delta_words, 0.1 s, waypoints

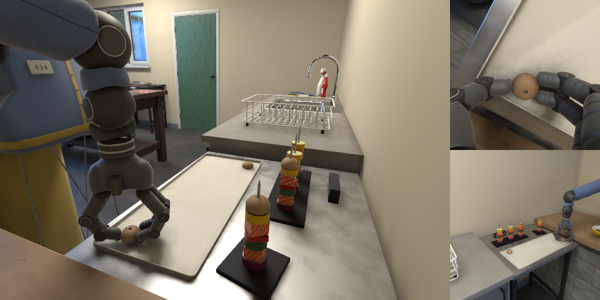R -189 327 388, 0 100 -1, 98 0 19, 31, tips 0 -29 158, 15 24 159, -15 25 160. Camera 340, 0 34 94, 100 -1 0

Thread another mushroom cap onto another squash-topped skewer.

R right 2 up 25 away 2 close 3t500501500i500499500m500498499
